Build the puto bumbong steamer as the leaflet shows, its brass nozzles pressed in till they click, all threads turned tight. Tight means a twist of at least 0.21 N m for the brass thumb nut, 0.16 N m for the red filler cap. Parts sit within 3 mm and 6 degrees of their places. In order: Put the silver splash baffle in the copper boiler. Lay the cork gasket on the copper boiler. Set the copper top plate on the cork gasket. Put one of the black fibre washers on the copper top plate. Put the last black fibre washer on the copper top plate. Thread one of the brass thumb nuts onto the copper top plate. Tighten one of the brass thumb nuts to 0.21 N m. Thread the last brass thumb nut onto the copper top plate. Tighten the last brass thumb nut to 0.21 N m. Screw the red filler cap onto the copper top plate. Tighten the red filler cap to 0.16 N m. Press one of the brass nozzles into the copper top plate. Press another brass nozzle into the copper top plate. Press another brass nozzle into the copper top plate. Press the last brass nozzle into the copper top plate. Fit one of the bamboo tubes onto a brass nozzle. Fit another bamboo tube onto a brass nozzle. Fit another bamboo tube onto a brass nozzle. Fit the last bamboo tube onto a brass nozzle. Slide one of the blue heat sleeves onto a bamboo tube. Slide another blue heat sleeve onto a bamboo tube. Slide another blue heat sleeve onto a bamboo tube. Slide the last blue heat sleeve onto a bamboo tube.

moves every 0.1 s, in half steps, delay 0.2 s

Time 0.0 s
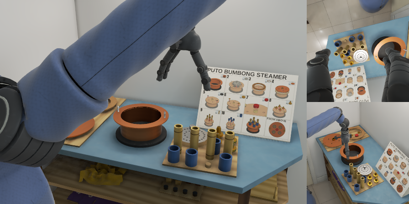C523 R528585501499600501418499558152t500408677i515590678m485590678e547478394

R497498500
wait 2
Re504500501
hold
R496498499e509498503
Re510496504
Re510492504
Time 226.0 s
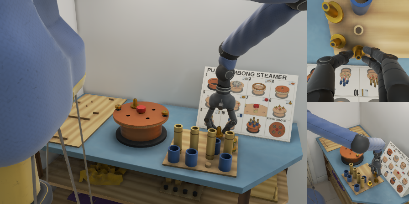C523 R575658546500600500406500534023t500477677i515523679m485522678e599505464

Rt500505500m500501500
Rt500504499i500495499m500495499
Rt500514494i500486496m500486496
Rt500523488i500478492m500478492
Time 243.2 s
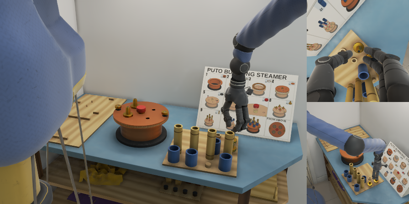C523 R586648534500600500542500409030t500474676i515526677m485526678e603497449

hold
R499510499
R500524497
R500534497
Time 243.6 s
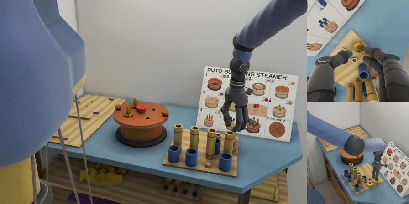C523 R586648535500600500542500409030t500474676i515526677m485526678e603497449

R500536497
R499528499
R497520497
hold
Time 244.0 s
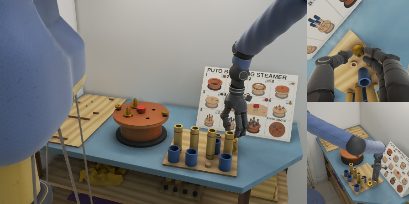C523 R586656535500600500542500409030t500474676i515526677m485526678e602500452

hold
hold
hold
R499498499t500504500i500497500m500496500
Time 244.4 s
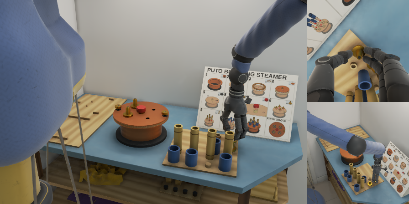C523 R586658534500600500542500409030t500474676i515526677m485526678e602501453

hold
Rt500504500i500496500m500496500
Rt500504500i500496500m500496500
Rt500504500m500496500
Rt500504500i500496500m500496500
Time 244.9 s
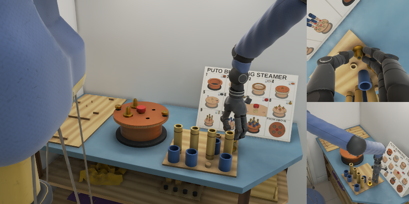C523 R586658535500600500542500409022t500478676i515522677m485522678e602501453

Rt500504500m500496500
Rt500504500i500496500m500496500
Rt500504500m500495500
Rt500499500i500496500m500500501
Rt500509496i500494498m500493497
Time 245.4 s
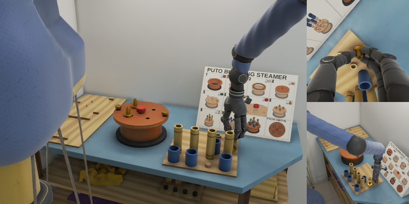C523 R586658534500600500542500409012t500483677i515518678m485517678e602501453

Rt500520490i500486494m500485493
R499494499t500524488i500484493m500482492
R499480499t500518492i500487495m500486495
R496464499t500519492i500487495m500485494
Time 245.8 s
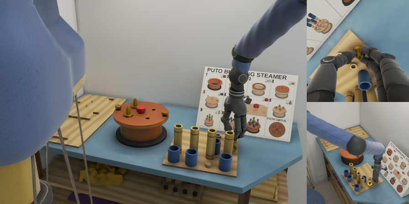C523 R586658534500600500542500409008t500485676i515516677m485515678e602501453

R487458499500498500500i500486495
R475456501500494500500t500520491i500485494m500483493e501486499
R445452503500484500500t500522489i500482493m500481492
R417444506500476500500t500524487i500480491m500479490
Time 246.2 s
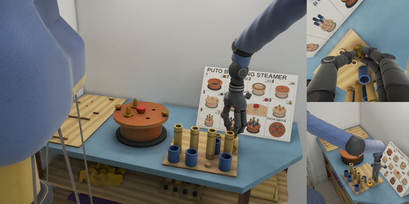C523 R584651535500600500543500410006t500486675i515516677m485515678e603499451

R396444508499472499500
R383446507499470499500
R379448508499468501500e492492543
R376450509499466501500e490488554
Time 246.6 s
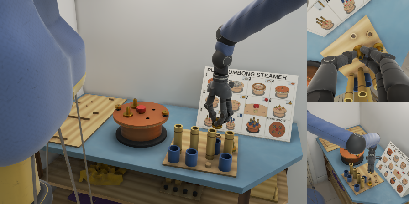C523 R569641536501600500557500418006t500487675i515516677m485514677e603497452

R377456507499466501500
R373460509499466501500
R373464509499466501500
R373468509499466501500e470494590
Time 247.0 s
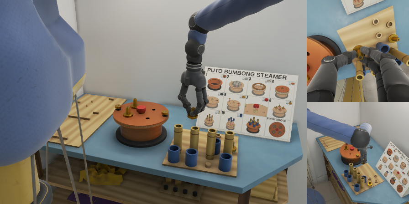C523 R542631538501600500576500434006t500487675i515516677m485514677e600495463

R373476509499466501500
R379484508500468500500
R391500504500472500500
R411512503499476501500e459512574
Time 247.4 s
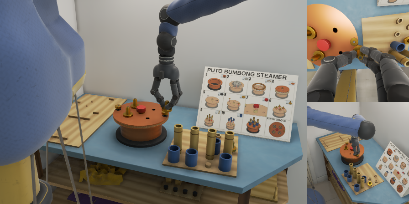C523 R511625541501600500591500459006t500487675i515516677m485514677e593494484

R445524503499484501500
R472528501
R490518496501498501500
hold
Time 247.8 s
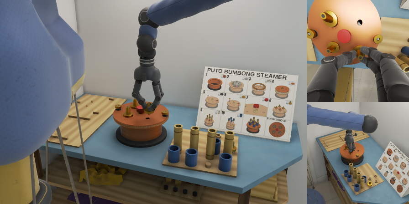C523 R495629542501600500596499473006t500487675i515516677m485514677e583497502

hold
hold
R494500500498500496500
R490502502497500492500
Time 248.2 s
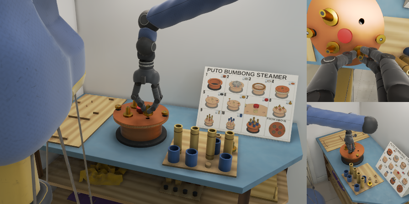C523 R494630542500600500597500474006t500487675i515516677m485514677e583499503

R490502502
R494502500500500497500
R498504496
R498506496
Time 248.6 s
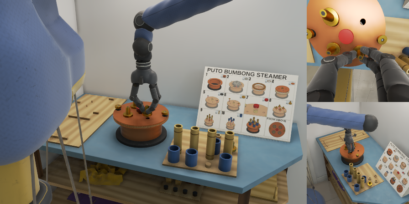C523 R493631542504600499596496474006t500487675i515516677m485514677e580500508

R499504499
R499502499
R499502499
R497502497
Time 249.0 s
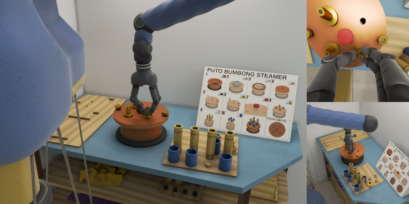C523 R493633542504600499596496474006t500487675i515516677m485514677e579501508

hold
hold
hold
R496502499
R496506499
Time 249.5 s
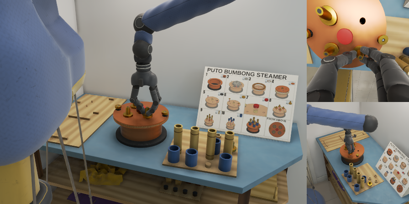C523 R494633542504600499596495474006t500487675i515516677m485514677e579501508

R496510499
R496512499
R496514499
R497516497
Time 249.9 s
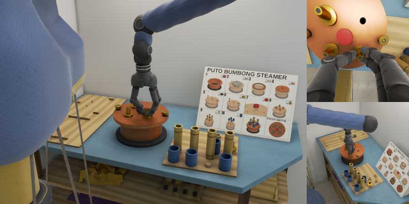C523 R493634542505600499596495474005t500487675i515515677m485514677e579501509

R497520497
R499522499
hold
R497516497
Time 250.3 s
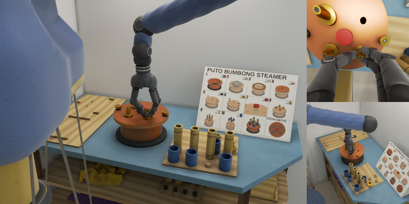C523 R493635542505600499596495474005t500487675i515516676m485514677e578502509

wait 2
R499512499
R499506499
R497500497
R496494499
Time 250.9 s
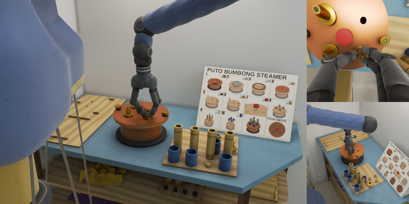C523 R493636542504600499597496474005t500488674i515516677m485515677e579503508

R496494499
hold
hold
R496494499t500512494i500490496m500489496
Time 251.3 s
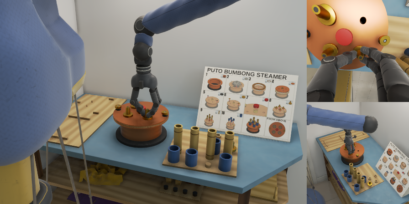C523 R494636542504600499596496474006t500487675i515516677m485515677e579503508

R496492499t500499500i500499500m500499500
R496490499t500499500i500501500m500501500
R496488499t500498500i500502500m500502500
R497478497t500497499i500503499m500503499
R499466499t500491500i500506499m500505499e506478494
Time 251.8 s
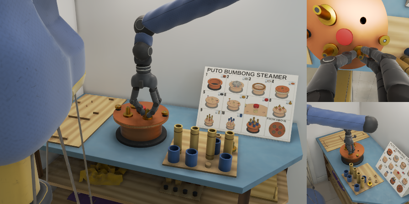C523 R493635542504600499596496474009t500485675i515518678m485517678e579502508

R499452499t500491501i500507500m500507500
R497442497i500505501m500505501
R496442499t500496501i500501501
R499452499t500498501
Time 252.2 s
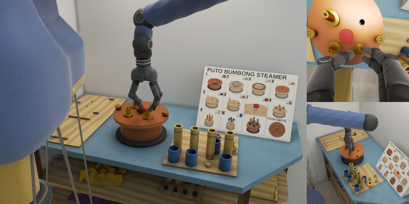C523 R493627542504600499597496474025t500477675i515525677m485523677e580498507

R497472500
R499490499
hold
hold
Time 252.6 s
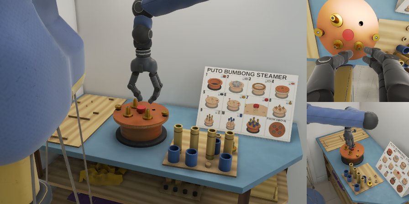C523 R493619542504600499597496474028t500474676i515525678m485525678e581493506

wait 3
R497498497
hold
hold
B500500499
B499499491
B496498476
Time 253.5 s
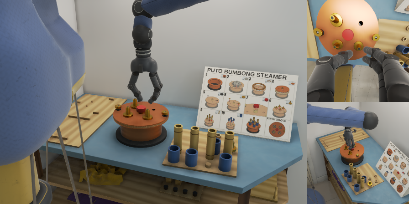C523 R493619542504600499596496474028t500474677i515525678m485525678e581493506

B493498460
B491497447
B490496438
B489496435
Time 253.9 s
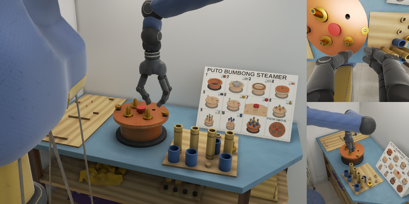C523 R502619534504600498594495467028t500474677i515525678m485525678e587493492

B489496438
B491497445
B493498457
B495498473
